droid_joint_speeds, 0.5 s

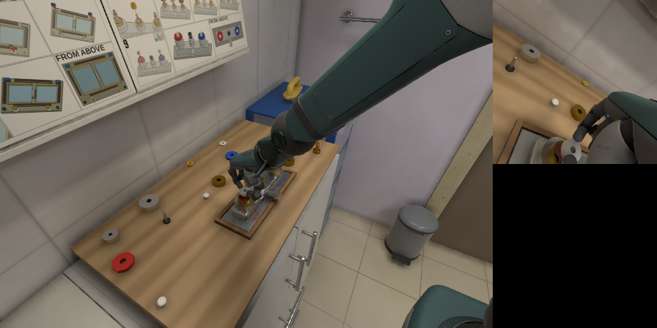R joints 19 11 130 3 1, 506 -140 135, 1 1 -100, 94 -35 0, 11, tips 17 28 107, 18 63 108, 7 45 63. Torso joints 582. Base. Camera 268 228 553, 43 -67 -61, -85 -52 -2

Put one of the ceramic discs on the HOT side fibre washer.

[0.00, 0.09, 0.01, -0.10, 0.04, 1.00, 0.000, 0.000, 0.000, 0.000, 0.000, 0.000, 0.000, 0.000, 0.000, 0.000, 0.000, 0.000, 0.000]
